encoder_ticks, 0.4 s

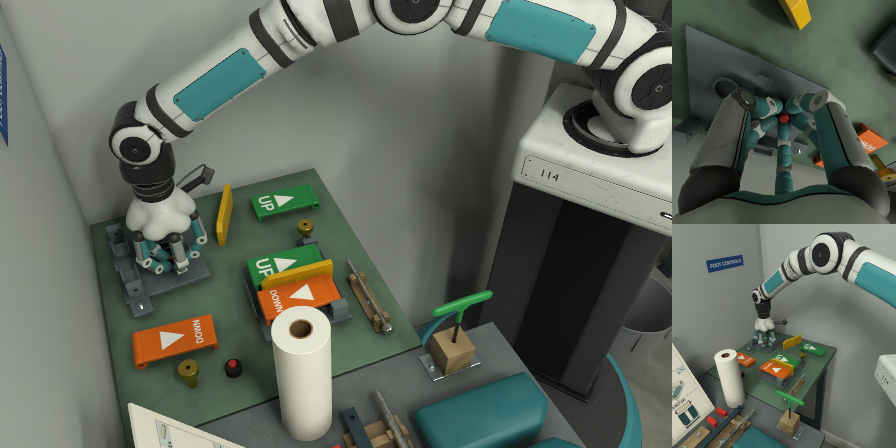R joints 51 62 61 0 56 -81, 491 -539 29, 0 0 -100, 87 50 0, 16, tips 0 -17 143, 16 -5 143, 10 13 143, -9 13 143, -15 -5 143. Torso joints 678. Base. Camera 918 60 754, -61 -40 -69, -54 84 0
2633,2758,2745,2050,2688,1124,16,0,-17,143,16,-5,143,10,13,143,-9,13,143,-15,-5,143,678,0,0,2048

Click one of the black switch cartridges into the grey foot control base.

2633,2758,2747,2048,2688,1125,20,0,-19,143,17,-6,143,11,14,143,-10,14,143,-17,-5,143,678,0,0,2048
